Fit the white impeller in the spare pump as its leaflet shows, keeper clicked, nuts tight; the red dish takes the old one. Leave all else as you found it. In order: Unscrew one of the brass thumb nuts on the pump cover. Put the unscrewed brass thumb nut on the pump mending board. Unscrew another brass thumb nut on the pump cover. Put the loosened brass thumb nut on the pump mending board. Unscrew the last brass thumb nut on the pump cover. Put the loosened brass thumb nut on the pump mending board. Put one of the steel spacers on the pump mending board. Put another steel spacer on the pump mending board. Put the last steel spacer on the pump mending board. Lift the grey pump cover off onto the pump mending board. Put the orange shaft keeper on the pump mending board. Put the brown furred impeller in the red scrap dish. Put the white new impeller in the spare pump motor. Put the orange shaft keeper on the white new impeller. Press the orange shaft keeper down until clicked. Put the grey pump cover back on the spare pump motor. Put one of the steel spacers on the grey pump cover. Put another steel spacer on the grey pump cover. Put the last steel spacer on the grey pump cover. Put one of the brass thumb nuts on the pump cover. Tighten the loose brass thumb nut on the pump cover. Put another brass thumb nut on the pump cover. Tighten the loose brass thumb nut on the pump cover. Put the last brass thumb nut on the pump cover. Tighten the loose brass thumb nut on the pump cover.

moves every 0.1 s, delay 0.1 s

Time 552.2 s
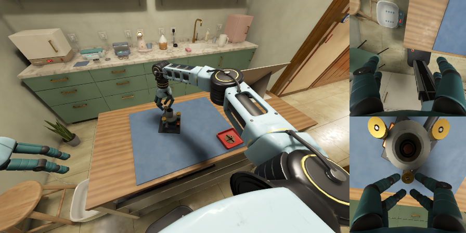C547 R484616382500600500422500438027t518478631i519522631m481515628r481486628e539551330 L417570272500600500588500547112t519566631i519434631m481434631r481566631e380529206 E472547

R495499491500437500500m500507502r500493502
R497499491500441500500r500495501
R498499493500458500500i500501500m500503501r500497501
R500499495500477500500t501499500
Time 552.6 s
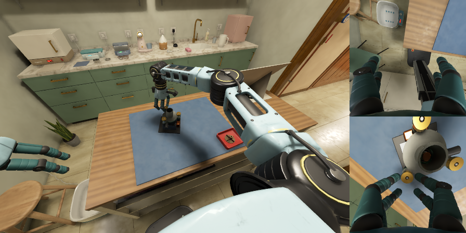C547 R482616380500600500477500403028t518478632i519522631m481521630r481479630e540551330 L417570272500600500588500547112t519566631i519434631m481434631r481566631e380529206 E472547

hold
hold
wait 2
Rt500506499i500494499m500495500r500505500
R501500500500501500500
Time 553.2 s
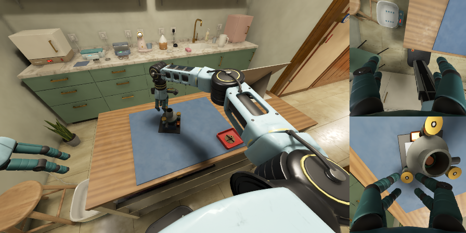C547 R482616379500600500485500401029t519477631i519523632m481522631r481478631e540551330 L417570272500600500588500547112t519566631i519434631m481434631r481566631e380529206 E472547

R501500500500502500500t500506500i500494500
Rt500499500i500495500m500495500r500505500
R501499499501503500500t500502499i500496499m500497499r500503499
R501499499501506500500t500507497i500489496m500491497r500509497
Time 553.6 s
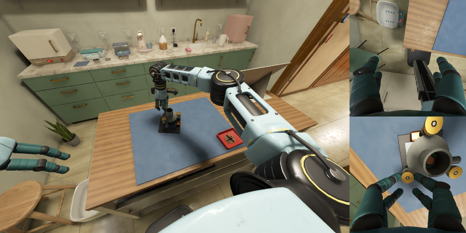C547 R482616380501600500483500401022t519480632i519519632m481516631r481483631e540551330 L417570272500600500588500547112t519566631i519434631m481434631r481566631e380529206 E472547

R502500502500522500500t500513495i500483492m500485493r500515493
R504500505500540500500t500514495i500481492m500484493r500516493
R505499507500554500500t500514495i500481492e494498499 Le500500502
R507499507500560500500m500493497r500507497e495498499
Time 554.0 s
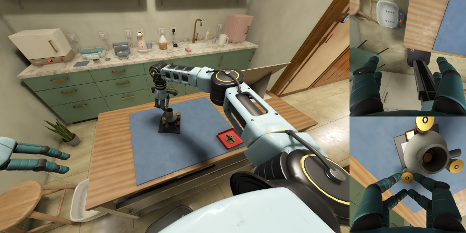C547 R482616381501600500456500410019t519482630i519517631m481506627r481494627e539551330 L417570272500600500588500547112t519566631i519434631m481434631r481566631e380529206 E472547

R508499506500561500500e497497499
R509499505500562500500 Le499502502
R510499503500562500500
R511499501500562500500
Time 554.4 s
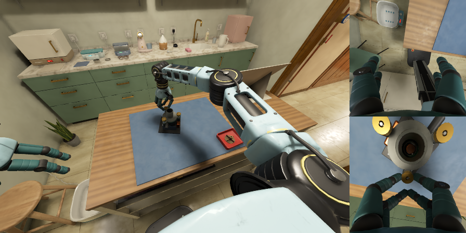C547 R485616383501600499408500461019t519482630i519517631m481506627r481494627e540551330 L417571272500600500588500547112t519566631i519434631m481434631r481566631e380530206 E472547

R512499499500562500500
R511499498500558500500
R509499498500542500500
R505499498500523500500
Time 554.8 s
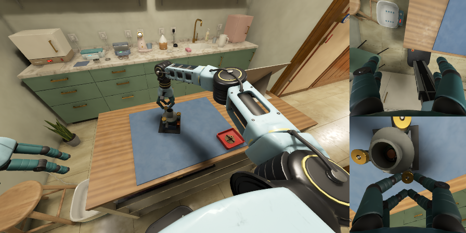C547 R488616383500600499404500529019t519483630i519517631m481506627r481494627e543550331 L417571272500600500588500547112t519566631i519434631m481434631r481566631e380529206 E472547

hold
hold
hold
hold
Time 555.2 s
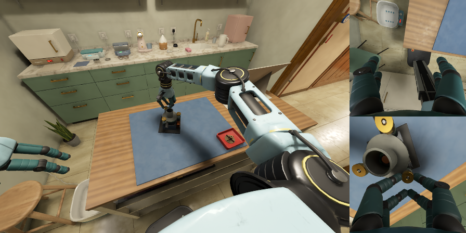C547 R488616383500600499409500541018t519483630i519517631m481506627r481494627e544550331 L417571272500600500588500547112t519566631i519434631m481434631r481566631e380529206 E472547

R502499499500499500500t500506498i500490496m500496498r500503498
R501499499500495500500t500501500i500499500m500499500r500499500
R498499499500479500500t500498500i500502500m500502500r500498500
R495499500500460500500t500496500i500504500m500504500r500496500
R492499499500445500500t500496500m500504500r500497500
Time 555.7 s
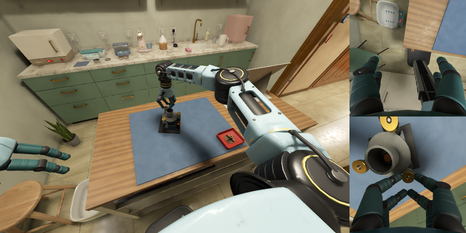C547 R488616383500600499402500522024t519481630i519521631m481508627r481491627e542550331 L417571272500600500588500547112t519566631i519434631m481434631r481566631e380529206 E472547

R491499498500439500500
R491500496501438500500t500499500m500507502r500494502
R491500495501437500500m500509503r500492503
R492499493500437500500m500510503r500491503
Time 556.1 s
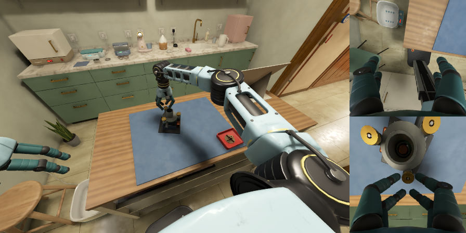C547 R485616383501600500412500453028t519478630i519522631m481514628r481486628e540551330 L417571272500600500588500547112t519566631i519434631m481434631r481566631e380529206 E472547

R494499492500437500500t500499500m500508502r500492502
R495499491500437500500t500499501
R497500491500441500500m500503501r500496501
R498499493500458500500m500502501
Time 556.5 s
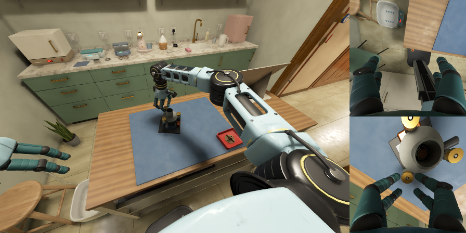C547 R482616380501600500465500406029t519477631i519522631m481521630r481479630e540551330 L417571272500600500588500547112t519566631i519434631m481434631r481566631e380529206 E472547

R500499495500477500500
hold
hold
hold
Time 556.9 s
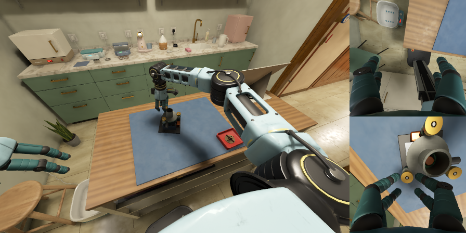C547 R482616379501600500485500401029t519477631i519522631m481522631r481478631e540551330 L417571272500600500588500547112t519566631i519434631m481434631r481566631e380529206 E472547

hold
R501500499500501500500t500506500i500495500m500495500r500504500
hold
R501500499500502500500t500506500i500495500m500495500r500504500
R501499499500502500500t500500499i500495500m500495500r500504500
R501499499500503500500i500500499r500504500
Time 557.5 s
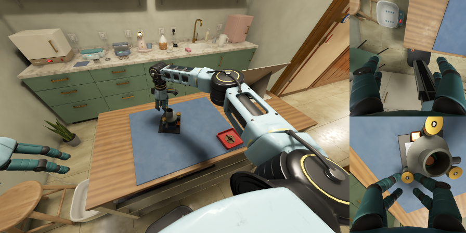C547 R482616380501600500483500401022t519481632i519519631m481518631r481481631e540551330 L417571272500600500588500547112t519566631i519434631m481434631r481566631e380529206 E472547

R501499499500506501500t500505498i500496498m500497498r500503499
R502500502500522501500t500511497i500489496m500490496r500509497e496497499
R504500505500540500500t500516495i500482493m500484493r500515493
R505499507500554500500i500480492m500485493r500515493
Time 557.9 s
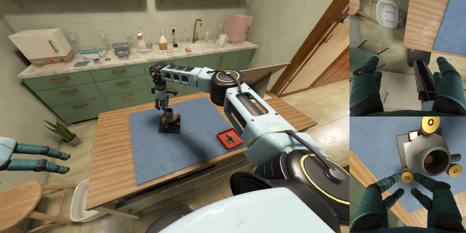C547 R482616380500600500470500405020t519482631i519518631m481511629r481487629e540551330 L417571272500600500588500547112t519566631i519434631m481434631r481566631e380529206 E472547

R506499507500560500500t500514495m500490495
R508499505500561500500m500493497r500507497
R509499504500562500500
R510499503500562500500
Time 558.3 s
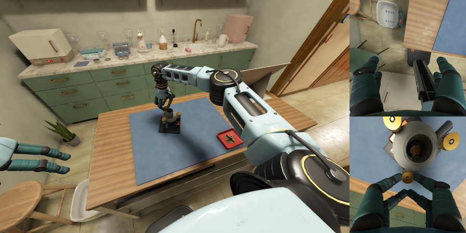C547 R484616383500600499417500445018t518483631i519517630m481505627r481493627e540551330 L417571272500600500588500547112t519566631i519434631m481434631r481566631e380529206 E472547

R510499501500562500500
R511499499500562500500
R511499498500559500500
R508499498500543500500
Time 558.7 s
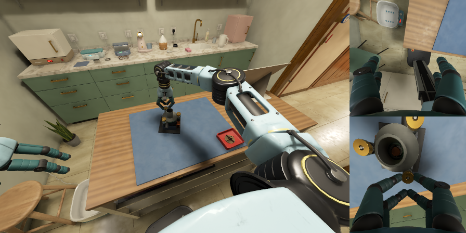C547 R487616383500600500401500513018t518483631i519517631m481505627r481493627e543550331 L417571272500600500588500547112t519566631i519434631m481434631r481566631e380529206 E472547

hold
hold
hold
hold
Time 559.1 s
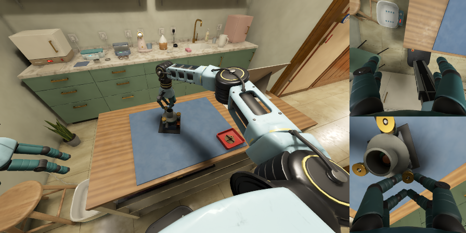C547 R488616383500600500408500540018t517483631i519518631m481505627r481493627e544550331 L417571272500600500588500547112t519566631i519434631m481434631r481566631e380529206 E472547

R501499499500501500500
hold
Rt501507498i499490497m500497499r500504499
R501499499500500500500t500501500i500499500m500501500r500501500
R500499500500489500500t500498500i500502500m500502500r500498500
R496499500500470500500t500496500i500504500m500504500r500496500
R493499500500452500500t500495500i500504500m500504500r500495500
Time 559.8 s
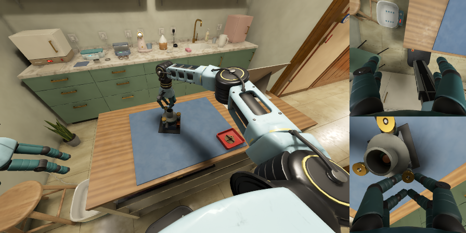C547 R488616383500600499406500534023t517482631i519520631m481507627r481492628e543550331 L417571272500600500588500547112t519566631i519434631m481434631r481566631e380529206 E472547

R491500499500442500500t500497500
R492500498500450500500i500500499m500508502r500493502
R496500498501468500500t501499500i500499500m500510503r500492503
R499499498i500499500m500510503r500492503
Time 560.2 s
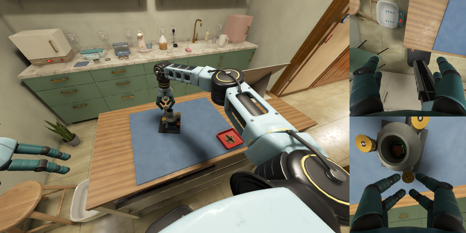C547 R485616383500600499403500476028t517478631i519523631m481512628r481486628e540551330 L417571272500600500588500547112t519566631i519434631m481434631r481566631e380529206 E472547

Rm500508502r500494502
Rr500496501
hold
Rt500505500i500495500m500496501r500504501
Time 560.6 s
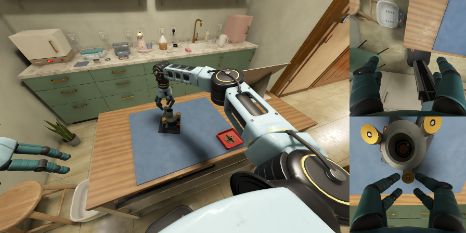C547 R485616383500600500405500469029t518477631i519522631m481521631r481479631e540551330 L417571272500600500588500547112t519566631i519434631m481434631r481566631e380529206 E472547

R500499499500501500500m500496500r500504500
Rt500505500i500495500m500496500r500505500
R501499499500502500500i500500499m500495500r500504500
R502499499500502500500t500505498i500492497m500494498r500507498
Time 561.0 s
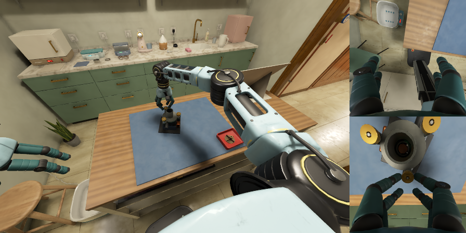C547 R485616383501600500405500470023t518481631i519520632m481517631r481483631e540551330 L417571272500600500588500547112t519566631i519434631m481434631r481566631e380529206 E472547

R502500499500502500500t500510496i500485494m500487495r500513495
R502500499500505500500t500513495i500479492m500483493r500517492
R504499499500521500500m500487494
R507499499500539500500t500513496i500479492m500491496r500509496
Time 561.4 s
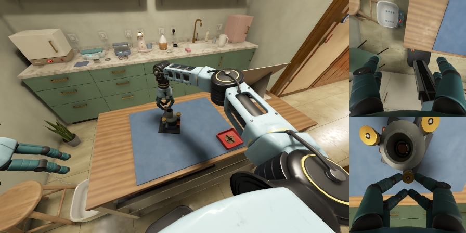C547 R486616383501600500403501477019t518483630i519518631m481506627r481494627e540551330 L417571272500600500588500547112t519566631i519434631m481434631r481566631e380529206 E472547

R509499499500553500500
R510499498500555501500
R508499498500540501500
R505499498500522500500
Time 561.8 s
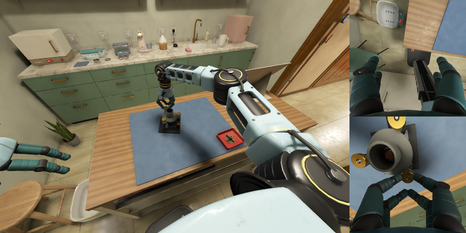C547 R488616383500600500406500534018t517483631i519518631m481506627r481494627e543550331 L417571272500600500588500547112t519566631i519434631m481434631r481566631e380529206 E472547

hold
hold
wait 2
Rt501506497i500489496m500496498r500504498
R501500499500500500500t500499500i500499500m500500499r500500499
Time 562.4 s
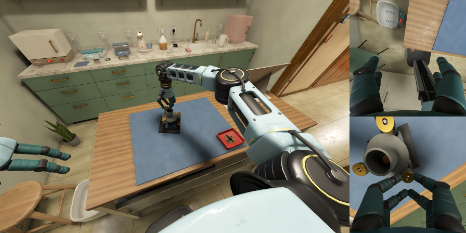C547 R489616383500600500408501540019t517483631i519518631m481506627r481494627e544550331 L417571272500600500588500547112t519566631i519434631m481434631r481566631e380529206 E472547

Rt500498500i500502500m500502500r500498500
R501499498t500496500i500504500m500504500r500496500
R501495498t500494500i500506500m500510502r500490502
R501490498500501500500t501494500i500506500m500512503r500488503
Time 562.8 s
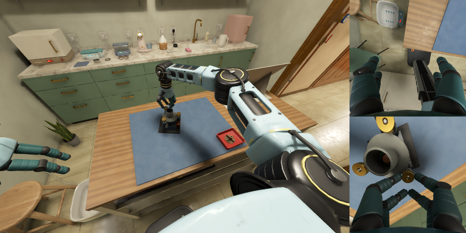C547 R489616383501600500408501540027t517479631i519522631m481510627r481490628e544550331 L417571272500600500588500547112t519566631i519434631m481434631r481566631e380529206 E472547

R501482499t501497500i500502500m500511503r500488503
R501476499m500508502r500491502
R501474499e497487499
R501477499i500499500m500503501
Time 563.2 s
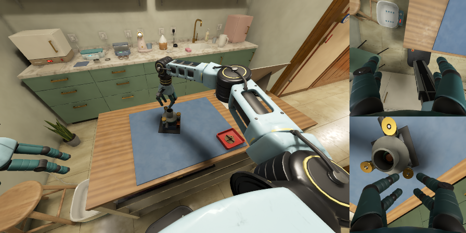C547 R489609383500600500409501540033t518476631i519525631m481521630r481479630e544547331 L417571272500600500588500547112t519566631i519434631m481434631r481566631e380529206 E472547

R501483499m500502501r500498501
R501489499
hold
hold
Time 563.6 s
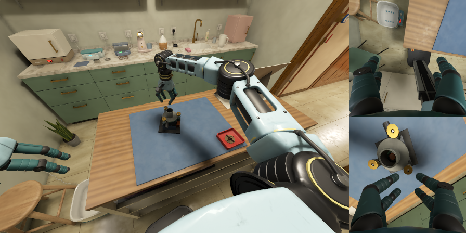C547 R489605383500600499408501540032t518476631i519524631m481523631r481477631e544544330 L417570272500600500588500547112t519566631i519434631m481434631r481566631e380529206 E472547

hold
R501495498t500494500i500506500m500507500r500494500
R502489497t500482500i500518500m500519500r500482500
R506479494500499501500t500471500i500529500m500530500r500470500
R512471489500498501500t500472500i500529500m500529500r500470500
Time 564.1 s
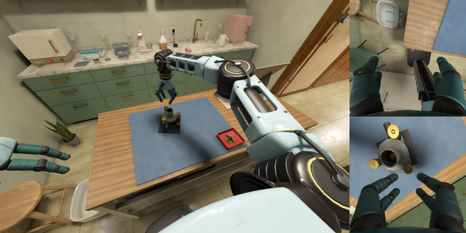C547 R489603383500600500408501540051t518466631i519533632m481533632r481468632e545543330 L417571272500600500588500547112t519566631i519434631m481434631r481566631e380529206 E472547

R522464480500494500500r500479499
R531461472500491500500i500511499
R540462463500488500500
R546466458500486500500
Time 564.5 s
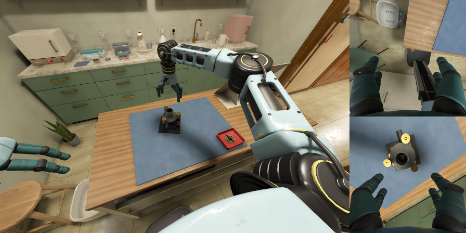C547 R496591377500600500406500534098t518442631i519557632m481557632r481443631e559537328 L417571272500600500588500547112t519566631i519434631m481434631r481566631e380529206 E472547

R549471455499484500500
R549475454499484500500
R545480457498486500500
R540485462499488499500
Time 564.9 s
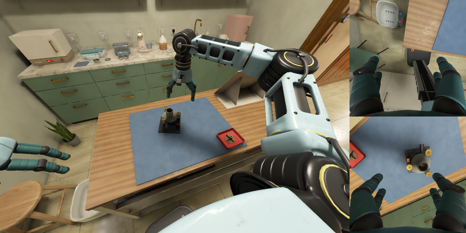C547 R511582362499600502401498517100t518442631i519558631m481557631r481442631e579537322 L417570272500600500588500547112t519566631i519434631m481434631r481566631e380529206 E472547

R532490470498492499500
R524494477499495499500
R516497485498497499500
R509500491
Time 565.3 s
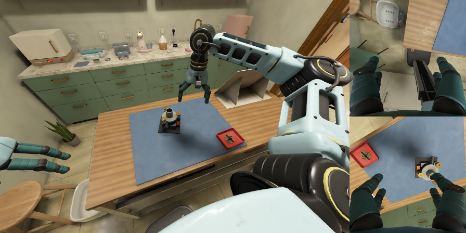C547 R521578353499600501400499508100t518442631i519558631m481557631r481442631e589539317 L416570272500600500588500547112t519566631i519434631m481434631r481566631e380529206 E472547

hold
hold
hold
R501499498
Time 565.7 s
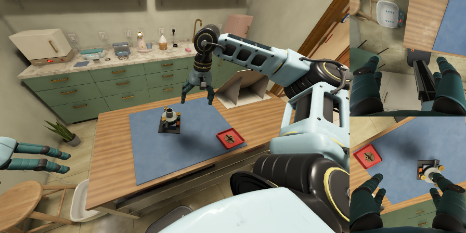C547 R523579351499600500400499507100t518442631i519558631m481557631r481442631e589540316 L417571272500600500588500547112t519566631i519434631m481434631r481566631e380529206 E472547

hold
hold
hold
hold
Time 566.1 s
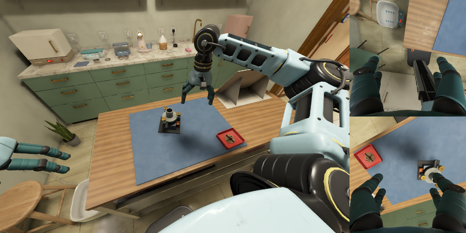C547 R523579351500600499400500507100t518442631i519558631m481557631r481442631e589540316 L417570272500600500588500547112t519566631i519434631m481434631r481566631e380529206 E472547

hold
hold
hold
hold
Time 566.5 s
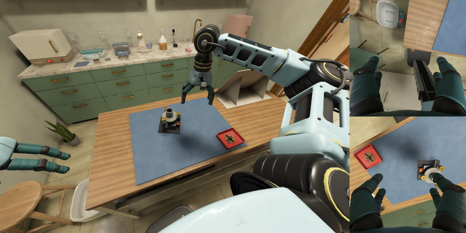C547 R523579351500600499400500507100t518442631i519558631m481557631r481442631e589540316 L417570272500600500588500547112t519566631i519434631m481434631r481566631e380529206 E472547

done
